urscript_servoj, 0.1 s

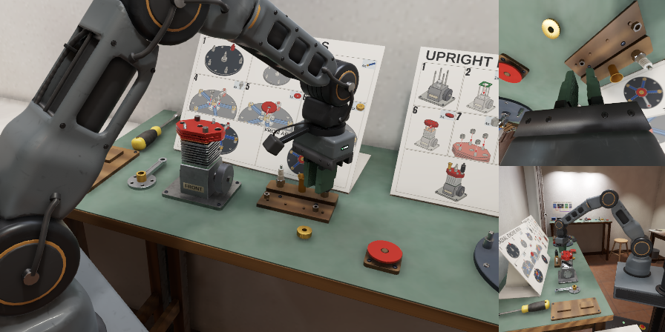R joints 1 32 92 0 57 1, 556 -11 71, 0 0 -100, 4 100 0, 17. Torso joints 462. Base. Camera -5 -469 488, 57 66 -48, 76 -65 2
servoj([0.0203, 0.5510, 1.5997, -0.0059, 0.9907, 0.0182])
rq_move(209)
set_torso([0.462])
set_base([0.000, 0.000, 0.0000])

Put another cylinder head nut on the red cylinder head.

servoj([0.0189, 0.5548, 1.6069, -0.0078, 0.9783, 0.0154])
set_base([0.000, 0.000, -0.0001])
